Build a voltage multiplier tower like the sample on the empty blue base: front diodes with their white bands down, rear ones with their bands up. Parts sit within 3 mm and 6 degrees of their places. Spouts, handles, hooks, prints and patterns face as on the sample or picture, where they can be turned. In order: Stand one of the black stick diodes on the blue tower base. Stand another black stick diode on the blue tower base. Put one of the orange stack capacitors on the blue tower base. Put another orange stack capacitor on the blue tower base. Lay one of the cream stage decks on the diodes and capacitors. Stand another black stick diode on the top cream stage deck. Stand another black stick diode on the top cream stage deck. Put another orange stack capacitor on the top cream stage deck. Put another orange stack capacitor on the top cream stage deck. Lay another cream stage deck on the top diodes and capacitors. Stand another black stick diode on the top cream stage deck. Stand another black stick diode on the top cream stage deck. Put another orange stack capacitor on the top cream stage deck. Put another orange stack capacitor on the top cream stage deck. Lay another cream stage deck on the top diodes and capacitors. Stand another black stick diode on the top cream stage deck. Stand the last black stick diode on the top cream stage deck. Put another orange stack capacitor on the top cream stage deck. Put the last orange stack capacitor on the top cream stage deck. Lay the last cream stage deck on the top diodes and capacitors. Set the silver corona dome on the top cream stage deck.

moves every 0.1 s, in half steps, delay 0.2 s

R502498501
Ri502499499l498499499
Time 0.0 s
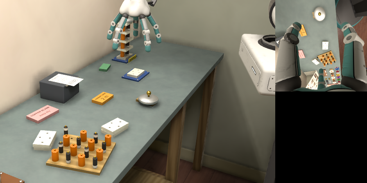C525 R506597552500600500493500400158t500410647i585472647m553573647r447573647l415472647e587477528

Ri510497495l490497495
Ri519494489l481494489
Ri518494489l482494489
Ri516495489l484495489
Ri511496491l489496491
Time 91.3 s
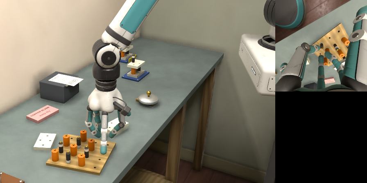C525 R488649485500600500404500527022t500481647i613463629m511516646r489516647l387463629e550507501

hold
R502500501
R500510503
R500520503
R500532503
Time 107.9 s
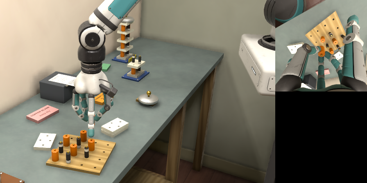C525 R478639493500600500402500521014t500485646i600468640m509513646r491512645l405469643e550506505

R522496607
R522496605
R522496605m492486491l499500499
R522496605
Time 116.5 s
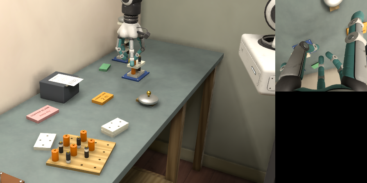C525 R502635612501600500402501521028t500478647i608465634m513518647r487518646l388463630e564508565

R482508394499504502500i501500499l497499497
R481508395
R481508395498504499500
R484506395i502499498
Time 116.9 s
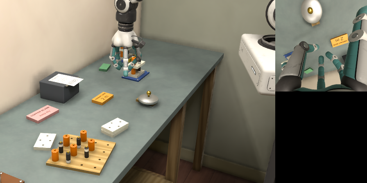C525 R498637589500600501403500524028t500478647i612464630m513518647r487518646l389464631e561503554

R484508395499504502500
R482508396499504502500i502499498
R482508396500504500500
R481508395500504500500
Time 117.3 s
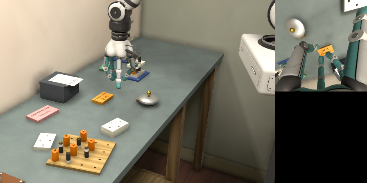C525 R493640566501600500404501527028t500478647i613463629m513518647r487518646l388464630e557501544

R484508395499504502500
R482508396499504502500
R482508396499504502500
R482508396497504500500
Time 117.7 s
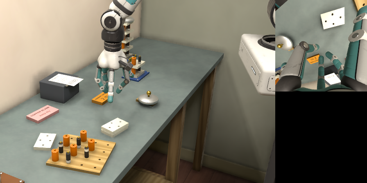C525 R489642543500600501405500530028t500478647i613463629m513518647r487518646l388464630e554501532

R482508396498504499500
R481508398500504500500
R482508396499504502500
R484508398499504502500
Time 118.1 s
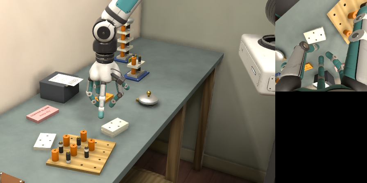C525 R484644521501600501406501533028t500478647i613463629m513518647r487518646l388464630e551503521

R483508399499504502500
R482510406
R486512420499502502500
R493514447
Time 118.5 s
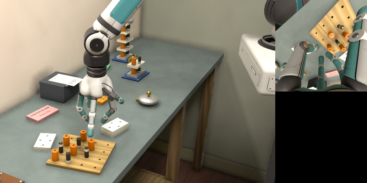C525 R480646498500600501407500536028t500478647i613463629m513518647r487518646l388464630e548508509

R498514472498502499500
R501508490
R500500500499500502500
hold
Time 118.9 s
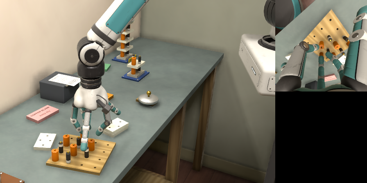C525 R478649487501600501407501537028t500478647i613463629m513518647r487518646l388464630e546512503

R503498503
R502500501
R502510501
R500522503
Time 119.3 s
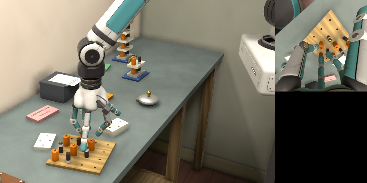C525 R478650487500600500407500537028t500478647i613463629m513518647r487518646l388464630e546513502

R502532504
R503536503
R503532503
R502520501
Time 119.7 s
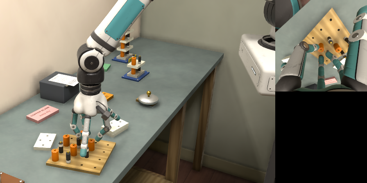C525 R477655488500600500407500537028t500478647i613463629m513518647r487518646l388464630e544516502

R502508501
hold
R502498501
Rt500503500m498497500r501498501l499500499
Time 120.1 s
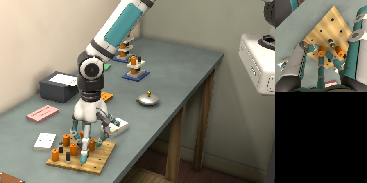C525 R478659488500600500407500537028t500478647i613463629m513518647r487518646l388464630e543519502

Rt500505500m497496500r503495501
Rt500505500m497495500r503496500
Rt500505500m497495499r504495499
Rt500505500m497496499r503495499l498499498
Rt500505497i499500501m497496497r503496497
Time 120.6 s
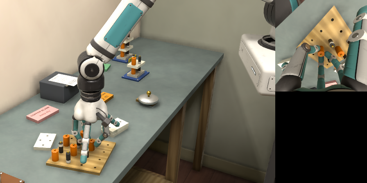C525 R477659488500600500407500537019t500482647i613463629m510514647r490515647l389464631e543519502

Rt500515491i497501503m492489492r508488492l501500501
Rt500522484i494502506m487483487r512483486l505501504
R502490501t500520486i492503507m489485489r511484488l507502506
R502474501t500521486i493502506m488484488r512483488l507502505
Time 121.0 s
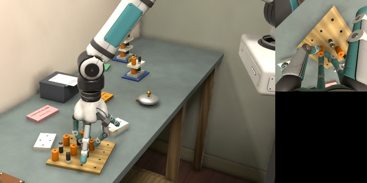C525 R478659488500600500407500537015t500484646i612464630m509512646r491513646l389464631e543519502

R506462515500502500500t500522485i494502505m488483487r513482487l506502505
R510460537t500523485i494502504m487482487r513481486l506502504
R514460564500504500500m487482486l506502504
R519462586500506500500l504501503
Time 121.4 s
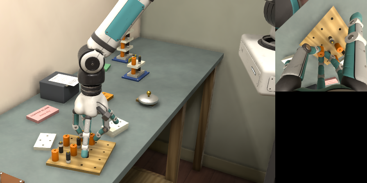C525 R478654490500600500407500538014t500485645i603466638m509512646r491513646l397466638e544516503

R523468600i495502503m488482487l504502503
R523472603500504500500i494502503r513482486l503501502
R523474603500506500500i494502503m488483487l499500499
R523476603500506500500t500522485i495502502l499500499
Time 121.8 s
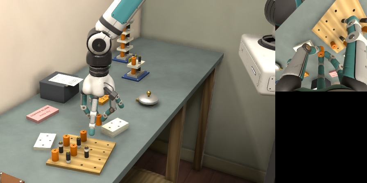C525 R482647508500600500408500540014t500485646i597468641m508512646r491513646l403468642e548508512

R523476603501506498500i495502502l501500500
R525476604501506498500
R525478604l504501502
R523478603500504500500
